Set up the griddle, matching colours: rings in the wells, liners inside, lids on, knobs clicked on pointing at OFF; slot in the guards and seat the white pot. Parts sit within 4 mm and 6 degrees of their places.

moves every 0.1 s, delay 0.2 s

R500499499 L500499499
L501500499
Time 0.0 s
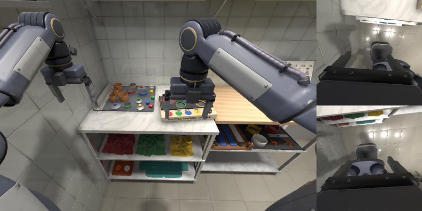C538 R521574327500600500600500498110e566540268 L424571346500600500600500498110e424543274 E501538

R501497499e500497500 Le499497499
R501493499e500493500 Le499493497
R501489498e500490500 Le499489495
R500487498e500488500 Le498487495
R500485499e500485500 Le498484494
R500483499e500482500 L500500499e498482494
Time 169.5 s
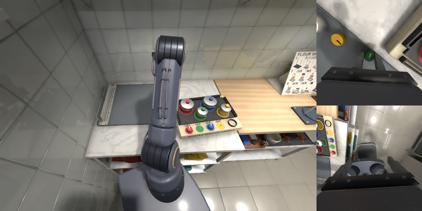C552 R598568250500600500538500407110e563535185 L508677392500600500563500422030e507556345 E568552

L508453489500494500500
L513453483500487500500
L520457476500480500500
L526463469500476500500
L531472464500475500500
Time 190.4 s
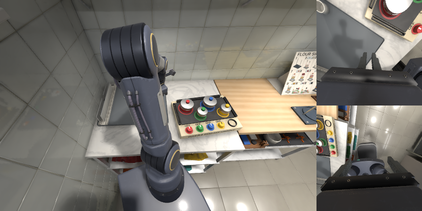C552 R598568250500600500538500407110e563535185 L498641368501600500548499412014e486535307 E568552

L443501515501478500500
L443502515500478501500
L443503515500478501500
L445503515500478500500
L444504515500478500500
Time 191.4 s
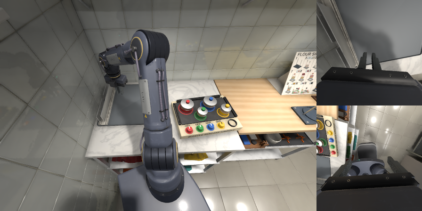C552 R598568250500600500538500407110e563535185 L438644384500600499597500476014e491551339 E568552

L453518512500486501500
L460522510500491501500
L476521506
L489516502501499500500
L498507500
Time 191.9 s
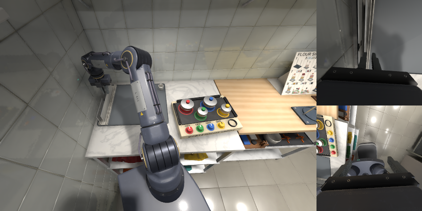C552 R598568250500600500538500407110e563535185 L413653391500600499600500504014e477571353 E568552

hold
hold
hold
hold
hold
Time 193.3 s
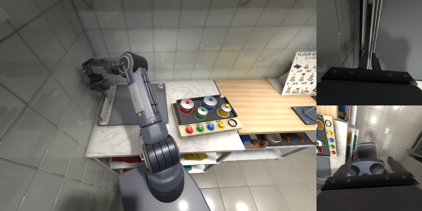C552 R598568250500600500538500407110e563535185 L410663392500600500600500505014e474576355 E568552

L500506499
hold
hold
L500499499500500500486
hold
hold
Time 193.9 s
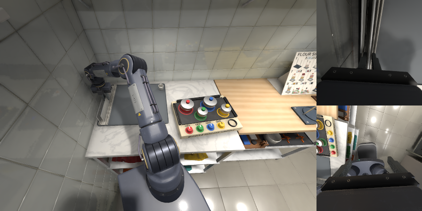C552 R598568250500600500538500407110e563535185 L410668392500600500600500505014e473579356 E568552

hold
hold
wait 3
L500492499
L501484499
L508471499
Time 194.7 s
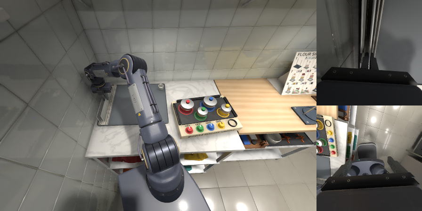C552 R598568250500600500538500407110e563535185 L410668392500600500600500505003e473579356 E568552

L519462499500501500500
L534463499500505500500
L546471499500508499500
L555479499500513499500e534468484
L557484499500516499500
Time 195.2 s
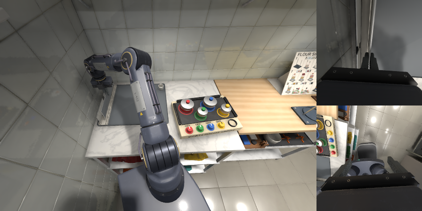C552 R598568249500600500538500407110e563535184 L415656392500600500600500504003e479569352 E568552

L557488499500517499500
L556490499500516499500
L557493499500517499500
L558494499501517499500
L559495499501517499500
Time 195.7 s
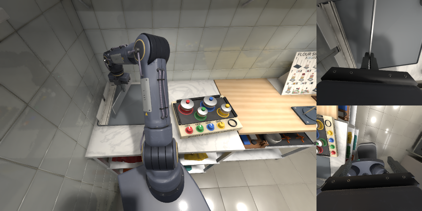C552 R598568250500600500538500407110e563535185 L443648392501600500598499479003e494553342 E568552

L559495498500517499500
L558497499500517499500
L557498499501517499500
L557498499501517499500
L557498498501517499500
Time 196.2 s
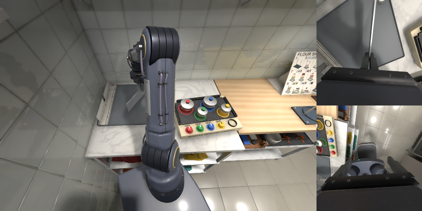C552 R598568250500600500538500407110e563535185 L476646392502600500585498448003e499544331 E568552

L557498499500517499500
L557499498500517499500
L557499499501517499500
L557499499501517499500
L557499499501517499500
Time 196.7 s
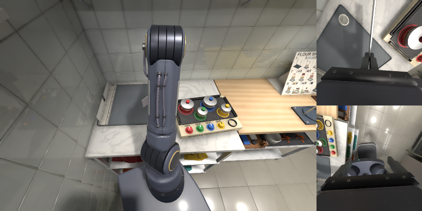C552 R598568250500600500538500407110e563535185 L506645392503600500565498424003e503543328 E568552

L558499498501517499500
L557499498501516499500
L557499499501516499500e526508506
L557501499501516499500
L557501499501516499500
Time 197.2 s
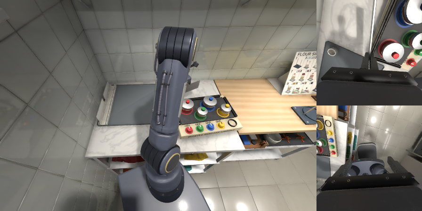C552 R598568250500600500538500407110e563535185 L536646392504600500540499408003e511545330 E568552

L553502498501512499500
L546503498501507499500
L533504499501503499500
L520503499
L508501499500501500500
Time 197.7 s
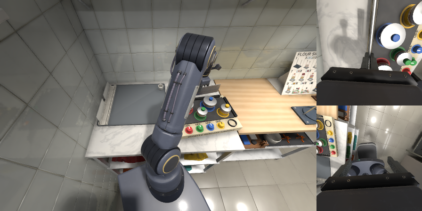C552 R598568250500600500538500407110e562535185 L564648392506600501518500402003e525551333 E568552

hold
hold
hold
L499499499
hold
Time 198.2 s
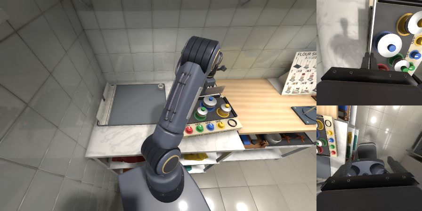C552 R598568250500600500538500407110e562535184 L569649392506600500516500401003e528553334 E568552

L498499499
hold
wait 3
L499501499
L499503499
L499504499
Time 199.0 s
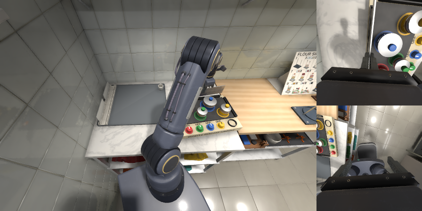C552 R598568250500600500538500407110e562535185 L569649393506600500516500401003e528553334 E568552

L499504499
L499505499
L499504499
L500502500
L499501501
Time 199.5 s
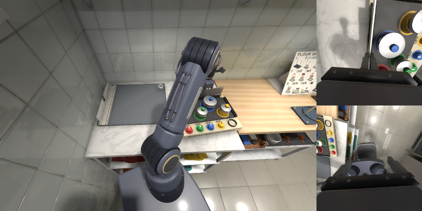C552 R598568250500600500538500407110e562535185 L568652393505600500516499401003e529554335 E568552

L498501502
L497501501501500498500
L496499499
L496500498
L497502498501500501500
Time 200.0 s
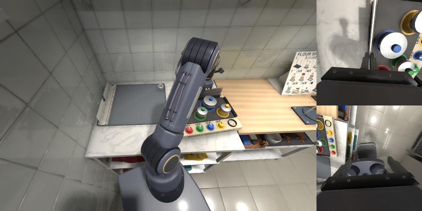C552 R598568250500600500538500407110e562535185 L568653393506600500516499401003e529554336 E568552

L498504497500500502500
L498505498
L499505498499500503500
L499504499500500503500
L500504499500500503500
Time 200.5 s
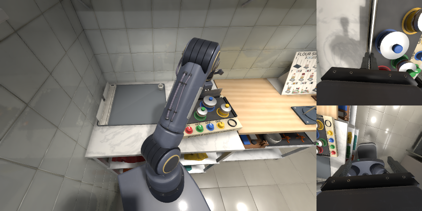C552 R598568250500600500538500407110e562535185 L567656393505600501516500401003e529555336 E568552

L500504499500500502500
L501504499499500502500
L501503499
hold
hold
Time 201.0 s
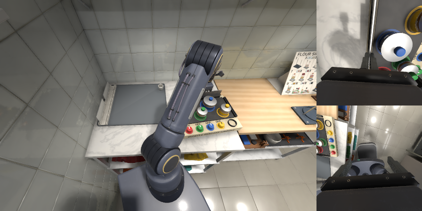C552 R598568250500600500538500407110e562535184 L568658393500600500516500401004e532557337 E568552

L500499499500500500500
hold
hold
hold
L499498499
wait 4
L500499499500500500510
hold
hold
hold
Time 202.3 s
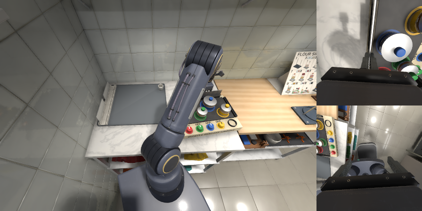C552 R598568250500600500538500407110e562535185 L568658393500600500516500401003e532557337 E568552

hold
hold
L499495499
L498489498
L497479498500500500522
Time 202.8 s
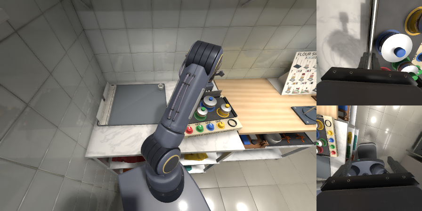C552 R598568250500600500538500407110e562535185 L568658393500600500516500401013e532557337 E568552

L495467498
L483466497501499500500
L463477494501497500500
L447489491500493501500
L442494491499489501500
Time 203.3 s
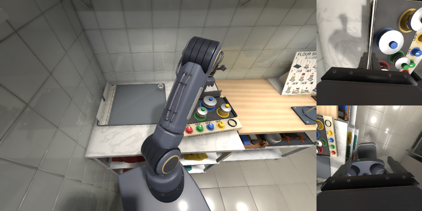C552 R598568250500600500538500407110e562535185 L565647393500600500517500401014e527552334 E568552

L443496491499486502500
L442497491500484502500
L442498491501484502500
L442498491501484502500
L442498491500484502500
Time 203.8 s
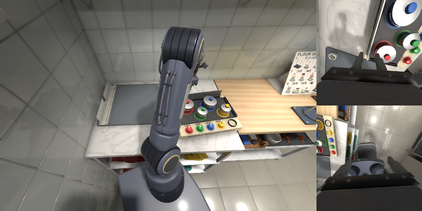C552 R598568250500600500538500407110e562535185 L538643389498600500536500407035e512543327 E568552

L443498491500483502500
L444498491500484502500
L442498491501484503500
L442499491501484503500
L444499491501484502500
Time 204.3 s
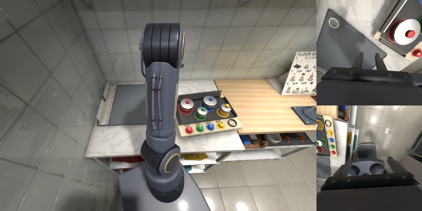C552 R598568250500600500538500407110e563535185 L508643385496600500561502421035e500539321 E568552

L442499491501483502500
L443499491501484502500
L443500491501484502500
L443500491502484502500
L442501491502484502500
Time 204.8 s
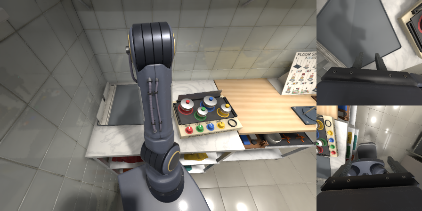C552 R598568250500600500538500407110e563535185 L479643380492600499581506442035e494538318 E568552

L444501491502484502500
L442503491502484503500
L443503491502484503500
L443505491502484502500
L443506491502484502500
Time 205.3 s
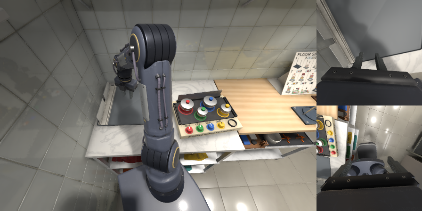C552 R598568250500600500538500407110e563535185 L453643376489599500593510465035e495541325 E568552

L443509491502484502500
L446511492502485502500
L448515492502487502500e479529529
L455520493502492502500e478529525
L468521494501495501500
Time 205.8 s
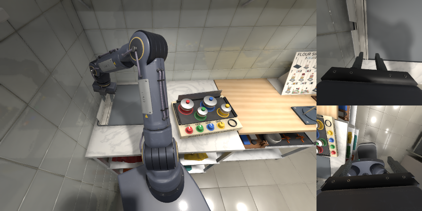C552 R598568250500600500538500407110e563535185 L421648372486599499599514496035e490552340 E568552

L483518496
L494511498
hold
hold
hold
